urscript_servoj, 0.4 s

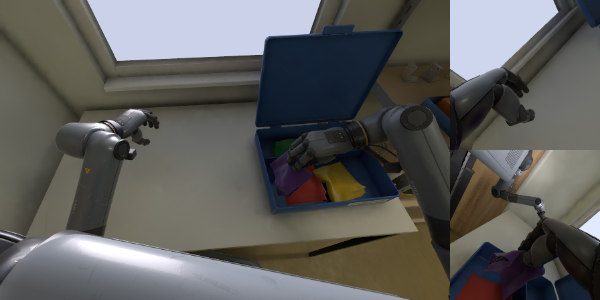R joints 9 45 -5 122 110 -89 -60, 400 -131 951, -10 41 -91, -23 88 42, 0, tips 15 35 124, 24 50 125, 6 52 125, -13 47 121. L joints -20 16 6 139 23 -65 -2, 463 318 915, 30 -3 -95, -95 11 -30, 40, tips 16 -19 123, 26 -75 125, 6 -75 125, -15 -75 121. Torso joints 655. Base. Head 10 56. Camera 120 12 1398, 55 10 -83, 17 -99 0
servoj([0.1487, 0.7797, -0.0910, 2.1255, 1.9144, -1.5505, -1.0484]) # right
rq_move(255) # right
set_thumb([0.015, 0.035, 0.124]) # right
set_index([0.024, 0.050, 0.125]) # right
set_middle([0.006, 0.052, 0.125]) # right
set_ring([-0.013, 0.047, 0.121]) # right
servoj([-0.3493, 0.2822, 0.1052, 2.4249, 0.4028, -1.1297, -0.0394]) # left
rq_move(149) # left
set_thumb([0.016, -0.019, 0.123]) # left
set_index([0.026, -0.075, 0.125]) # left
set_middle([0.006, -0.075, 0.125]) # left
set_ring([-0.015, -0.075, 0.121]) # left
set_torso([0.655])
set_base([0.000, 0.000, 0.0000])
set_head([0.1731, 0.9781])

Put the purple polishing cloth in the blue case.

servoj([0.1327, 0.7668, -0.1192, 2.1045, 1.8864, -1.5404, -1.0894]) # right
set_thumb([0.020, 0.063, 0.112]) # right
set_index([0.023, 0.033, 0.117]) # right
set_middle([0.006, 0.043, 0.120]) # right
set_ring([-0.012, 0.047, 0.121]) # right
set_middle([0.006, -0.076, 0.125]) # left
